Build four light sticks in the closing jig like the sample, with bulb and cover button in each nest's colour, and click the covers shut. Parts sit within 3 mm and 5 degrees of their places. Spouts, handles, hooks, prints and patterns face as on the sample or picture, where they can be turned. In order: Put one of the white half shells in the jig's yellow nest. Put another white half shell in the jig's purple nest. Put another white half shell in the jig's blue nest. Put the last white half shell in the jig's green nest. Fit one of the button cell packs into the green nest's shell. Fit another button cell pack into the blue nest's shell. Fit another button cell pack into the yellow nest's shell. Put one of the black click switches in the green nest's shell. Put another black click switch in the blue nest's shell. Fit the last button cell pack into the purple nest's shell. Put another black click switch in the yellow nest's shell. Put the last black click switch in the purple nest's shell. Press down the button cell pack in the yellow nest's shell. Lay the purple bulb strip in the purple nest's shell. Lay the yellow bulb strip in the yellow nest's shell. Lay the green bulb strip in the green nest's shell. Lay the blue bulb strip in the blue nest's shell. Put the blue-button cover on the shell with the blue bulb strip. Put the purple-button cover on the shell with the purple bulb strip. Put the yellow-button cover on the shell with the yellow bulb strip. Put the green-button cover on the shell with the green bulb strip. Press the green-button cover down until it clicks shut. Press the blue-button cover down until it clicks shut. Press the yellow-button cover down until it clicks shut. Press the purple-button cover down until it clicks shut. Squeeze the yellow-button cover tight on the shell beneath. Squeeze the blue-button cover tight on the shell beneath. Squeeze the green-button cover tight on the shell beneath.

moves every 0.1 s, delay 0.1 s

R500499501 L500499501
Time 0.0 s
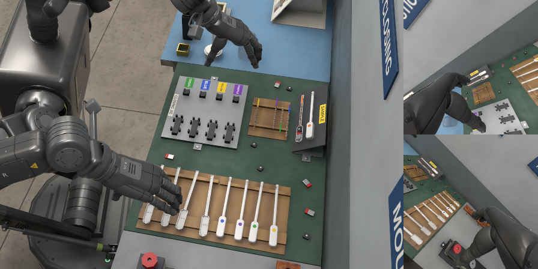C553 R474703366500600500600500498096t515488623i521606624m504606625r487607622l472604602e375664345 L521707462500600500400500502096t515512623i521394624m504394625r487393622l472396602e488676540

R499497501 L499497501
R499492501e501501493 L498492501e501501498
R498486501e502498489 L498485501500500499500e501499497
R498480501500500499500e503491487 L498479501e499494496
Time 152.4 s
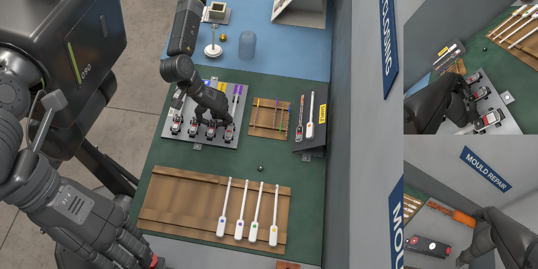C553 R469653320500600500593500464096t515488623i521606624m504606625r487607622l472604602e372627318 L510773465499600498402500517011t518472607i517434608m507457572r490459563l478461556e497695543

L504488497500502500500m500500501r500500502l500500502
L512488489500505500500t499501500i500499500
L523492477500509500500r500501501
L534496465500514500500r500501501l500499501
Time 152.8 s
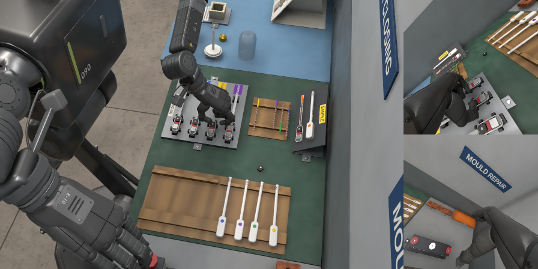C553 R469653320500600500593500464096t515488623i521606624m504606625r487607622l472604602e372627318 L512769463499600498402500520010t518471607i517435608m507457574r490459565l478462558e498693543

L543498457501516500500e527501472
L545499454501518500500l501500501e530499468
L544499455501518499500e528498467
L539502460500518499500e523498470
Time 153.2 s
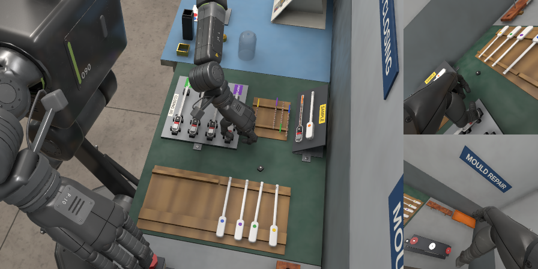C553 R469653320500600500593500464096t515488623i521606624m504606625r487607622l472604602e372627318 L529768445499600499410500543012t517472607i517434608m507457574r490460566l479461559e508694533

L533505466500517499500e519497473
L525509474500515500500
L518511481500512500500
L512509489500508500500
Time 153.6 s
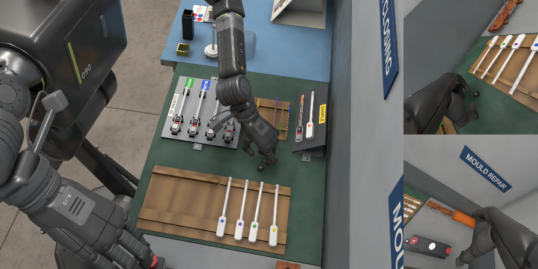C553 R469653320500600500593500464096t515488623i521606624m504606625r487607622l472604602e372627318 L541771432500600500422500562012t517472607i517434608m507457574r490460566l479461559e516693522

L506506495500505499500
L502503499
hold
hold
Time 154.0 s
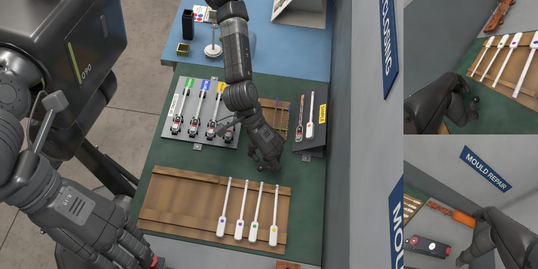C553 R469653320500600500593500464096t515488623i521606624m504606625r487607622l472604602e372627318 L544773429500600500426500567012t517472607i517434608m507457574r490460566l479461559e518693518

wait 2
L501503500500501500500
L501506500
L500509501500502501500
L500509501500502500500
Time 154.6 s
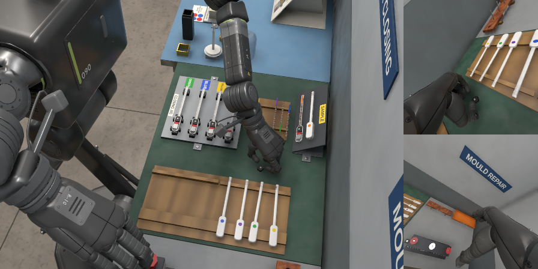C553 R469653320500600500593500464096t515488623i521606624m504606625r487607622l472604602e372627318 L544774429500600500426500568012t517472607i517434608m507457574r490460566l479461559e517694518

L500508501
L500506500
hold
hold
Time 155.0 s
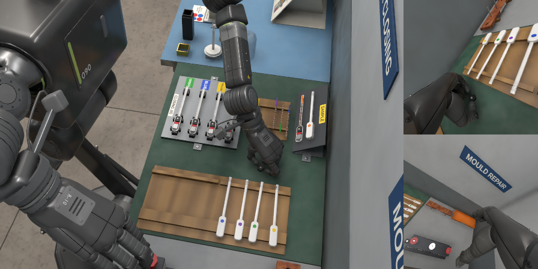C553 R469653320500600500593500464096t515488623i521606624m504606625r487607622l472604602e372627318 L543778429500600500428500569012t517472607i517434608m507457574r490460566l479461559e517695517

L501500501
Lt501495500i501506500
hold
hold
Li501506500
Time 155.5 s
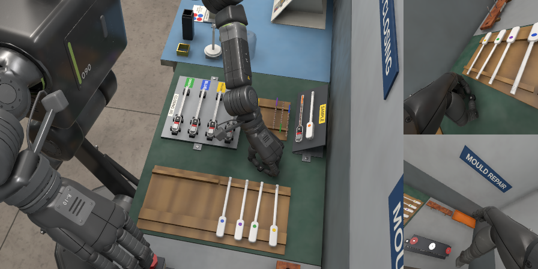C553 R469653320500600500593500464096t515488623i521606624m504606625r487607622l472604602e372627318 L544778429500600500428500569006t518469607i518438608m507457574r490460566l479461559e517695517

Li500505500
Lt500498500i500503500
L500500501t500500498i500501498r500500499
Lt500498497i501503497m500500497r500500497l500499498
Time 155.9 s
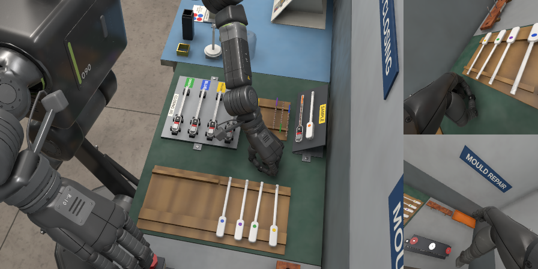C553 R469653320500600500593500464096t515488623i521606624m504606625r487607622l472604602e372627318 L544778429500600500428500569003t518467607i518442609m507457574r490460566l479461559e517695517

Lt500498498l500500497
Lt500496499i500504499m500500497r500500497
Lt500497499m500500497r500500497l501500498
Lm500500497r500500497l501499498
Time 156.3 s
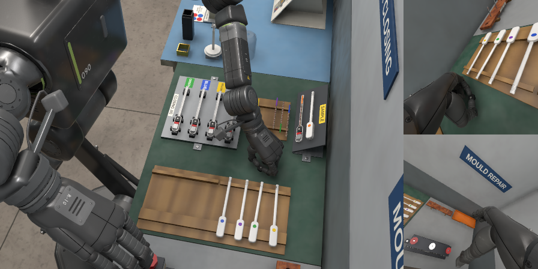C553 R469653320500600500593500464096t515488623i521606624m504606625r487607622l472604602e372627318 L543778429500600500428500569003t518467606i519442608m507456571r490460564l479461557e517695517

Li501505498m500500497r500500497l501499498
hold
L501498501m500500497r500499498l500500498
L500495501
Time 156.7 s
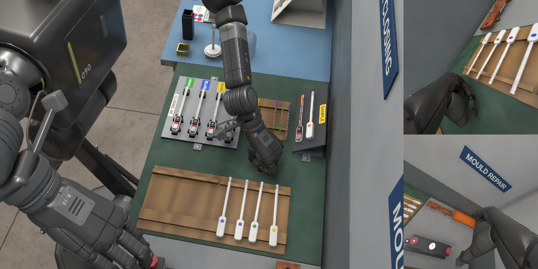C553 R469653320500600500593500464096t515488623i521606624m504606625r487607622l472604602e372627318 L543778429500600500428500569003t518467607i518442608m507456567r490460560l479460554e517695517

L500486502
L498479505499498500500m500499499r499499499l500499499
L492477514499493500500e498490517
L485481525500488501500
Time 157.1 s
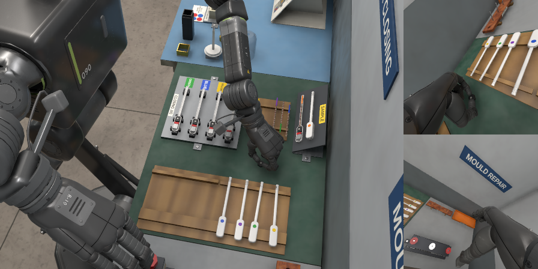C553 R469653320500600500593500464096t515488623i521606624m504606625r487607622l472604602e372627318 L543772431501600500426501568003t518467607i518442608m507456565r490459558l479460553e517693519

L478487536500484501500r500499499
L474494543500482500500
L472499545500481500500
L474501542500481500500
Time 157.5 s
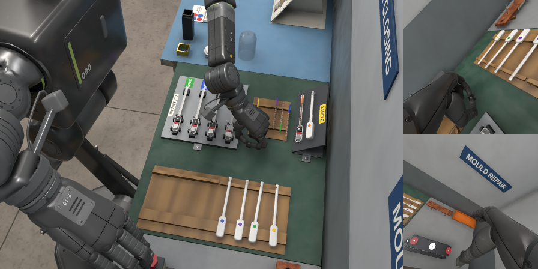C553 R469653320500600500593500464096t515488623i521606624m504606625r487607622l472604602e372627318 L534768445500600500413500550003t518467607i518442608m507455565r490458558l479459552e511691531

L478502537500482500500e483498520
L482504530501483500500
L487505522501485501500
L491505515500489501500
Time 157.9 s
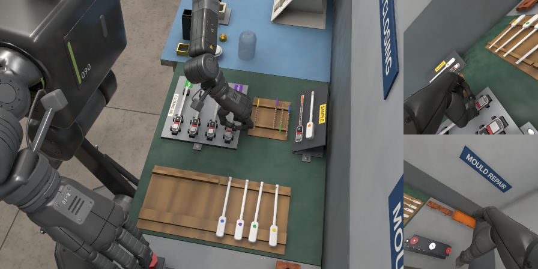C553 R469653320500600500593500464096t515488623i521606624m504606625r487607622l472604602e372627318 L525769459501600500404501527003t518467607i518442608m507455565r490458558l479459552e504691540

L495503508500493500500
L498502504
L500501501
hold
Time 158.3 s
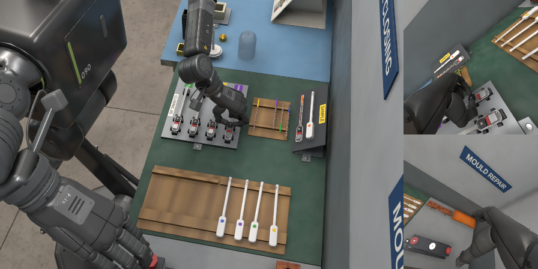C553 R469653320500600500593500464096t515488623i521606624m504606625r487607622l472604602e372627318 L523770462501600500402501518003t518467607i518442608m507455565r490458558l479459552e502692541

hold
L500502500
L500503500
L500505500
L501505500
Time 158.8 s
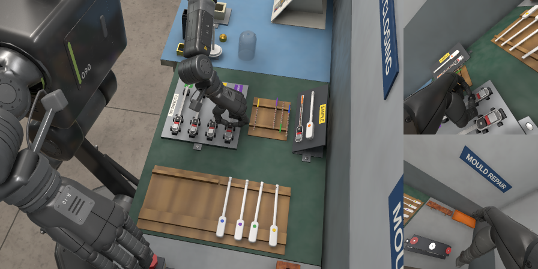C553 R469653320500600500593500464096t515488623i521606624m504606625r487607622l472604602e372627318 L523771462500600500402500518003t518467607i518442608m507455565r490458558l479459552e501693541

L501505500
L501504501i500503498
Lt500499499i500501499
L500501500t500501500i500499500
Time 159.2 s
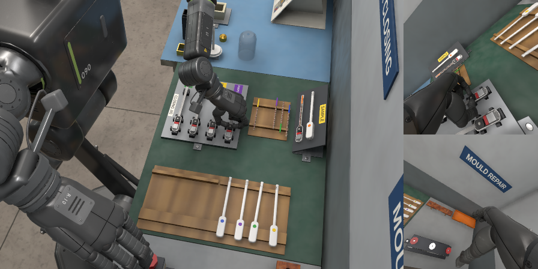C553 R469653320500600500593500464096t515488623i521606624m504606625r487607622l472604602e372627318 L523772462500600500402500518003t518467607i518442608m507455565r490458558l479459552e501694540

Lt500502500i500499500
L501500500t500503500i500498500
Lt500505500i499494500m500501504r500500502l500501502
Lt500502500m500501505l500501504
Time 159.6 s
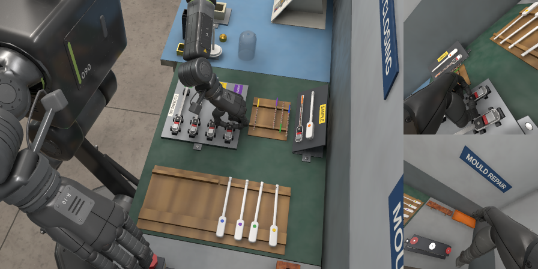C553 R469653320500600500593500464096t515488623i521606624m504606625r487607622l472604602e372627318 L523773462500600500402500518005t518468607i518441608m507455565r490458558l479459552e501694540

L501500500m500501505
L501498500m499500505r500500502l500501504
L500495500l501501503
L498493500m500500503r500500502
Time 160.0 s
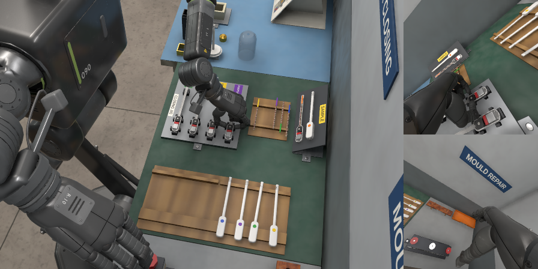C553 R469653320500600500593500464096t515488623i521606624m504606625r487607622l472604602e372627318 L523773462500600500402500518010t518471607i517436608m507457570r490458560l478460556e501694540

L493492498m500500502r500500502l501500502
L483494496t500495500i501506500r500502505
L471496493500501501500
L467499492i501506500r500501503
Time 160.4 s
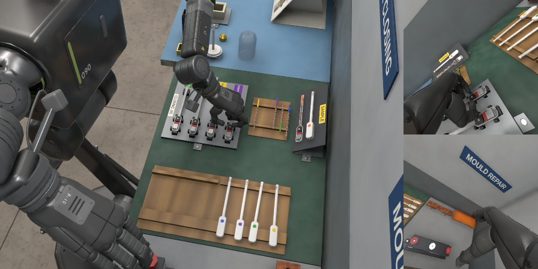C553 R469653320500600500593500464096t515488623i521606624m504606625r487607622l472604602e372627318 L520770461501600500402501518009t518470607i518436608m506457574r490459563l479461559e501694540

L469500493500501500500t500498500i501504500e496512493
L478500495
L488500497t500498500
L496500498t500497499i500501499
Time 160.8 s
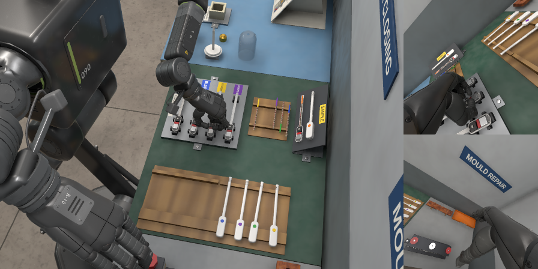C553 R469653320500600500593500464096t515488623i521606624m504606625r487607622l472604602e372627318 L508770459500600500402500520001t518466607i519443609m506457574r490460566l479461559e499698538

hold
Lt500498498i500504498r500500499
Lt499500500i499500500r500500499
Lt500498499i500503499
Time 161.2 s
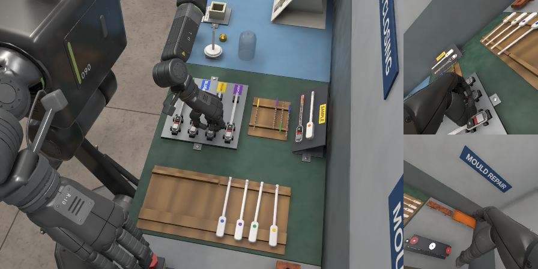C553 R469653320500600500593500464096t515488623i521606624m504606625r487607622l472604602e372627318 L506770458500600500402500520000t518463606i519444608m506457574r490460566l479461559e498699538

L501500501t500500501i500499501r500500501
L501502501
L501505500
L500506500
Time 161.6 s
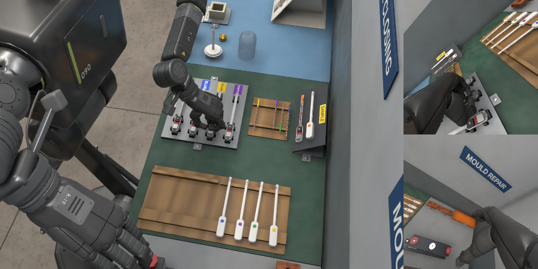C553 R469653320500600500593500464096t515488623i521606624m504606625r487607622l472604602e372627318 L507770458500600500402500520000t518462606i519445608m506457574r490460566l479461559e498699538

L500506500
L500506500
L500507500
L500507501i499499500
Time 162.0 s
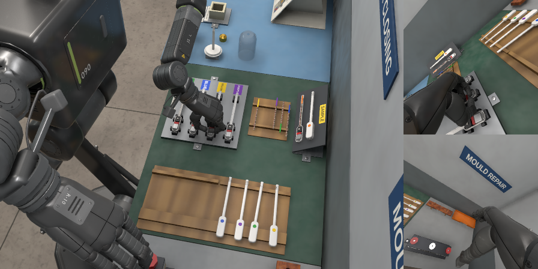C553 R469653320500600500593500464096t515488623i521606624m504606625r487607622l472604602e372627318 L506772458501600500402501520000t518462606i519445607m506457574r490460567l479461559e498700537

L499507501
L499507501i499497502
L499507501i499497504
L499507502i499496505
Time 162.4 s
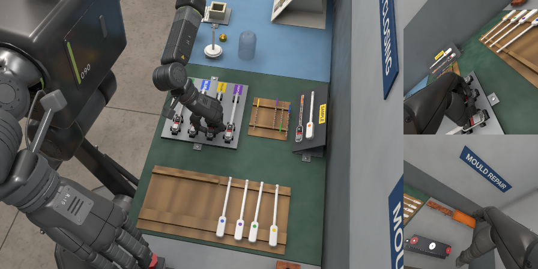C553 R469653320500600500593500464096t515488623i521606624m504606625r487607622l472604602e372627318 L507773458501600499402501520000t518462606i519446604m506457574r490460567l479461559e498701537

Li498495506
Li498495507
Li498494507
Li498494507
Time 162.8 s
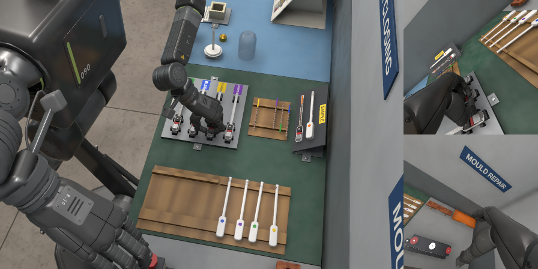C553 R469653320500600500593500464096t515488623i521606624m504606625r487607622l472604602e372627318 L507773458501600499402502520000t518462606i519446605m506457574r490460567l479461559e497701537

Li498493507
L499506502i498493507
L500503502i498492508
L500501502
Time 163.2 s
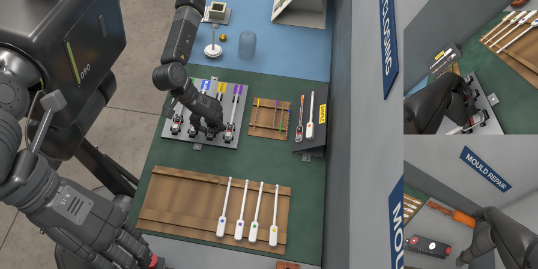C553 R469653320500600500593500464096t515488623i521606624m504606625r487607622l472604602e372627318 L506773458501600499402502520000t518462606i519446606m506457574r490460567l479461559e497701537

L501499502i498492506
L502498502501500501500i498493505
L502496502i498494504
L502494501
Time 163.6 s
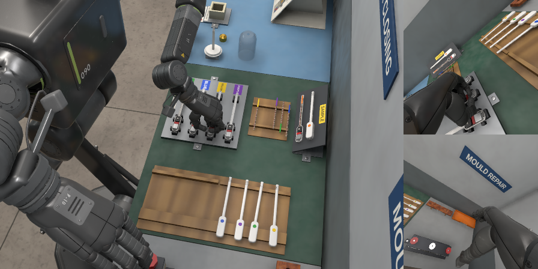C553 R469653320500600500593500464096t515488623i521606624m504606625r487607622l472604602e372627318 L506772458500600499402500520000t518462606i518442611m506457574r490460567l479461559e498700538

L502493501i499498500
L506491501i501503497
L513489504i501505495
L520490506i501505496
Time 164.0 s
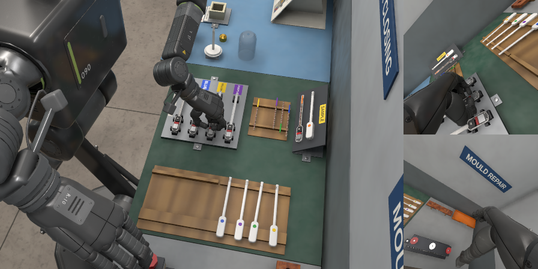C553 R469653320500600500593500464096t515488623i521606624m504606625r487607622l472604602e372627318 L507768458500600500402500520000t518463606i518440611m506457574r490460567l479461559e498699538

L522495507
L520499507e506488505
L513501505
L507501503
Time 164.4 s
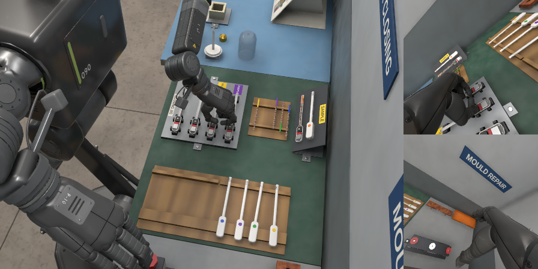C553 R469653320500600500593500464096t515488623i521606624m504606625r487607622l472604602e372627318 L515767461500600500402500520000t518463606i518443608m506457574r490460567l479461559e500694541

hold
hold
hold
L501497500
L501495500
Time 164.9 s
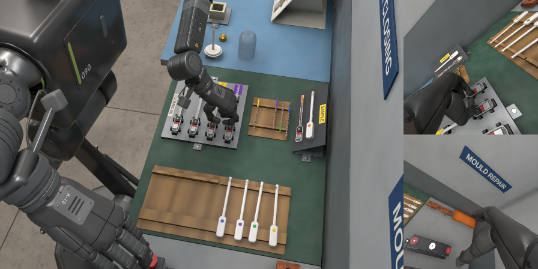C553 R469653320500600500593500464096t515488623i521606624m504606625r487607622l472604602e372627318 L516767461500600500402500520000t518463606i518443608m506457574r490460567l479461559e501693541

L504493501
L509494504t500504500i500496499
L523495511500499499500t500505500
L537497519500499498500t500504500
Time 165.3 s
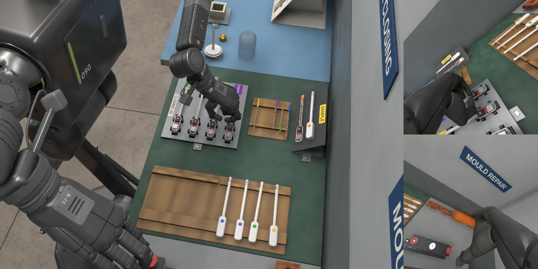C553 R469653320500600500593500464096t515488623i521606624m504606625r487607622l472604602e372627318 L517765462500600500402500520000t518463606i518443608m506457574r490460567l479461559e501692542

L550498525499498497500
L555499528499498497500
L556500528499498496500
L553502526499498496500e502486505
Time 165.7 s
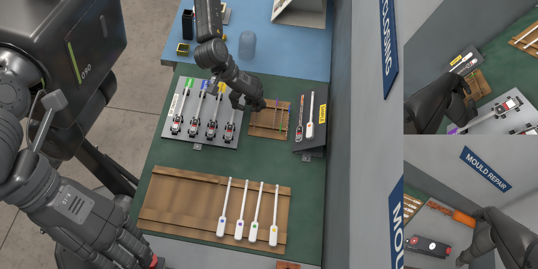C553 R469653320500600500593500464096t515488623i521606624m504606625r487607622l472604602e372627318 L535764471504600499402504517004t518467606i518439607m506457574r490460567l479461559e501684547

L546506522e503491502
L539510519500499497500e504497498
L527514513500499497500
L519516510500498497500
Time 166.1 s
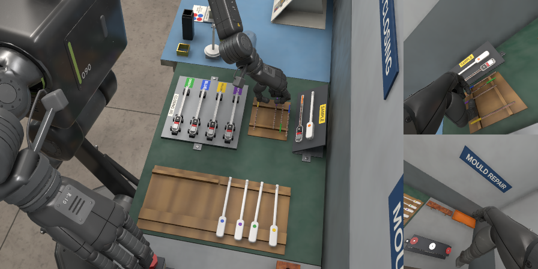C553 R469653320500600500593500464096t515488623i521606624m504606625r487607622l472604602e372627318 L554766480508600499402508516004t518467606i518439607m506457574r490460567l479461559e502680548

L510512505
L505507503
hold
hold
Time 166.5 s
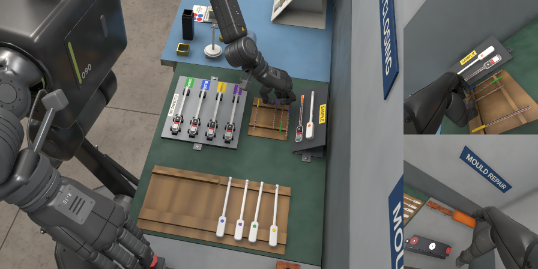C553 R469653320500600500593500464096t515488623i521606624m504606625r487607622l472604602e372627318 L559771483510599499401510514004t518467606i518439607m506457574r490460567l479461559e502682547

hold
hold
hold
L500499499
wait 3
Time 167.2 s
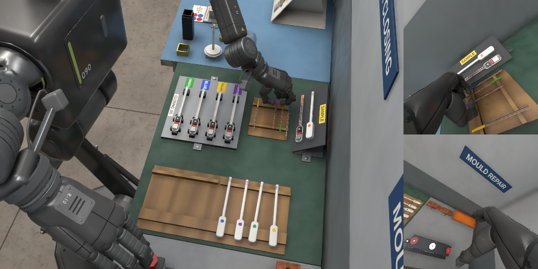C553 R469653320500600500593500464096t515488623i521606624m504606625r487607622l472604602e372627318 L559771482510599499402510514004t518467606i518439607m506457574r490460567l479461559e502682547

L501503500
L500506500
L500508500
L500508499
L500508500
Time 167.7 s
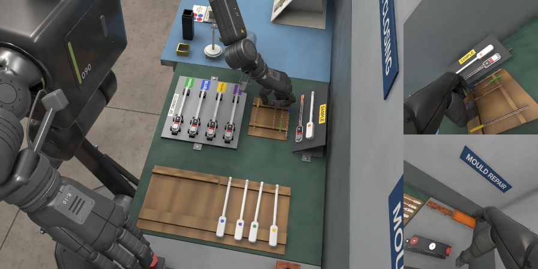C553 R469653320500600500593500464096t515488623i521606624m504606625r487607622l472604602e372627318 L559773482510599499402510514004t518467606i518439607m506457574r490460567l479461559e502683546

L500506500
hold
hold
hold
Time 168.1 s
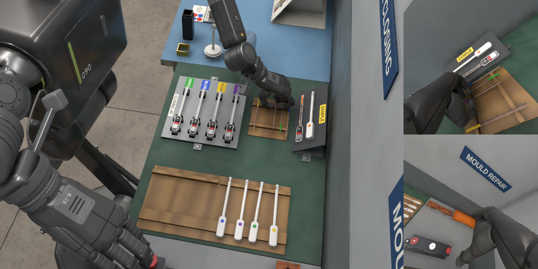C553 R469653320500600500593500464096t515488623i521606624m504606625r487607622l472604602e372627318 L559775482510599499402510514004t518467606i518439607m506457574r490460567l479461559e502685545

Lt500495500i500504500
L501500500
Li500504500
Li501505500
L500500500
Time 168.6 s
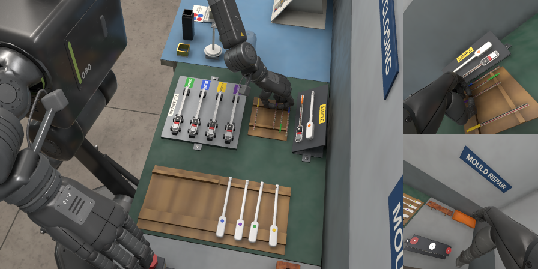C553 R469653320500600500593500464096t515488623i521606624m504606625r487607622l472604602e372627318 L559775482510599499402510514000t518463606i518443608m506457574r490460567l479461559e502685545

Lt500499500i501505500
Lt500498500
Lt500497500
Lt500499499i500502499r500500499
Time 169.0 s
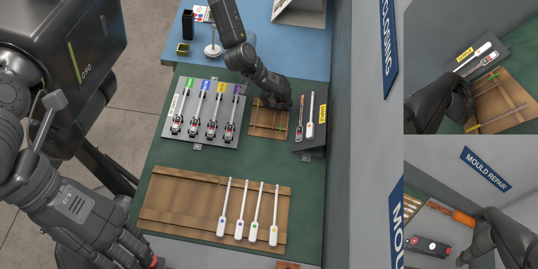C553 R469653320500600500593500464096t515488623i521606624m504606625r487607622l472604602e372627318 L559775482510599499402510514000t518462607i519447608m506457574r490460567l479461559e502685545

Li500502498m500500498r500500497l500500498
Lm500500497
Lt500498499i500503499m500500497r500500497l500500497
Lm500500497r500499498l500499498
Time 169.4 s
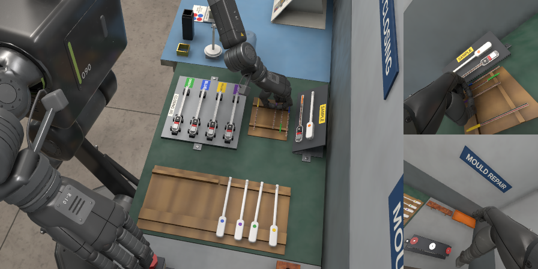C553 R469653320500600500593500464096t515488623i521606624m504606625r487607622l472604602e372627318 L559776482510599499402510514000t517462606i519447608m506457572r490460564l479461558e502685545

hold
L501497500
L500494500
L498487500
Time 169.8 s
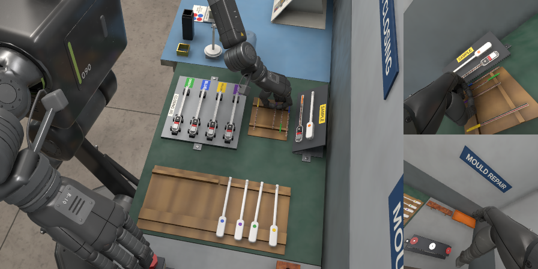C553 R469653320500600500593500464096t515488623i521606624m504606625r487607622l472604602e372627318 L559775482510599499401510514000t517462607i519448608m506457569r490459562l478460556e502685545

L493481501
L482481502499499502500
L468487502498499504500
L457494503498499505500
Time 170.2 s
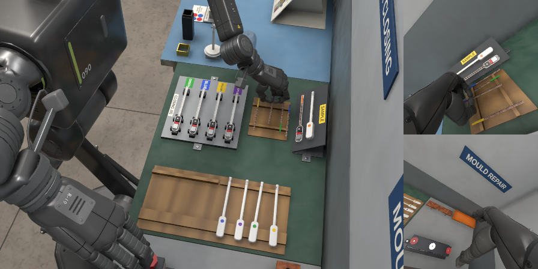C553 R469653320500600500593500464096t515488623i521606624m504606625r487607622l472604602e372627318 L554768483509600498401509513000t517463607i519448608m506457569r490459562l478460556e501681548

L453498504498500505500
L455501504498500505500
L461502502498500505500
L471504502498499504500e496495504
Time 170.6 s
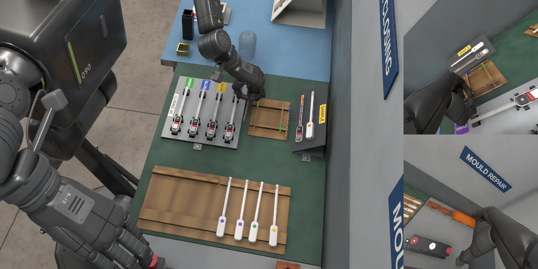C553 R469653320500600500593500464096t515488623i521606624m504606625r487607622l472604602e372627318 L538768484503600495401504513000t517463607i519448608m506457569r490459562l478460556e495677554

L479505501498499503500
L490504501499500502500
L495503500
hold
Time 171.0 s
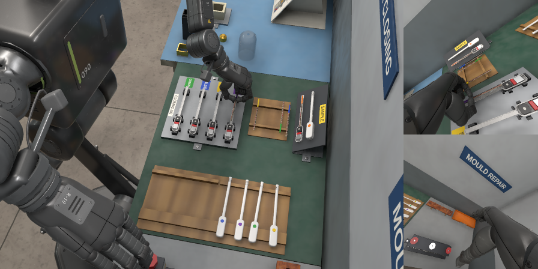C553 R469653320500600500593500464096t515488623i521606624m504606625r487607622l472604602e372627318 L528769484499600493401500512000t517463607i519448608m506457569r490459562l478460556e494676555

hold
hold
L501504499501501500500
L500507499502501500500
L500507499502499500500
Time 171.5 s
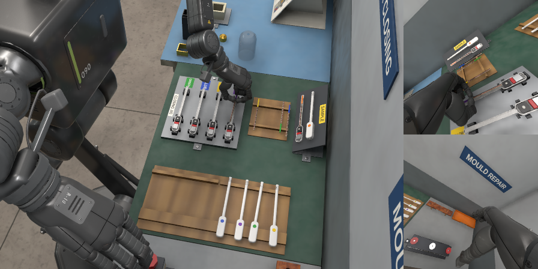C553 R469653320500600500593500464096t515488623i521606624m504606625r487607622l472604602e372627318 L528771484499600494401500513000t517463607i519448608m506457569r490459562l478460556e494677555

L501505500502498500500
L501503500503497499500
L500502500504497499500
L500501499504498499500
